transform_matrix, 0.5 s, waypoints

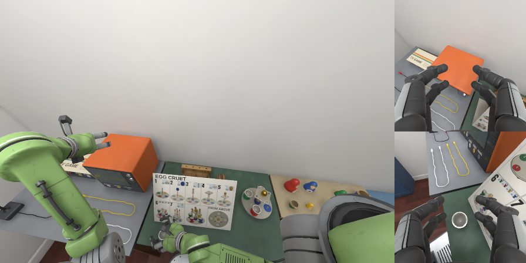R 265 139 921, 42 66 -63, 84 -54 0, 59, tips 18 -37 147, 18 37 147, -18 37 146, -18 -37 147. L 506 318 1303, 76 12 -64, 15 -99 0, 46, tips 18 31 146, 18 -32 146, -18 -31 147, -18 31 146. Base. Camera 113 -12 1676, 72 -11 -69, -16 -99 0
right matrix: 0.337 0.843 0.419 0.265 0.527 -0.537 0.658 0.139 0.780 -0.001 -0.626 0.921; gripper: 0.059; thumb: 0.018 -0.037 0.147; index: 0.018 0.037 0.147; middle: -0.018 0.037 0.146; ring: -0.018 -0.037 0.147
left matrix: 0.637 0.151 0.756 0.506 0.097 -0.988 0.117 0.318 0.765 -0.001 -0.644 1.303; gripper: 0.046; thumb: 0.018 0.031 0.146; index: 0.018 -0.032 0.146; middle: -0.018 -0.031 0.147; ring: -0.018 0.031 0.146
base: 0.000 0.000 0.000

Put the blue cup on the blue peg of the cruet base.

right matrix: 0.338 0.844 0.417 0.263 0.527 -0.537 0.659 0.141 0.780 -0.003 -0.626 0.862
left matrix: 0.636 0.151 0.756 0.506 0.096 -0.988 0.117 0.318 0.765 -0.002 -0.644 1.303
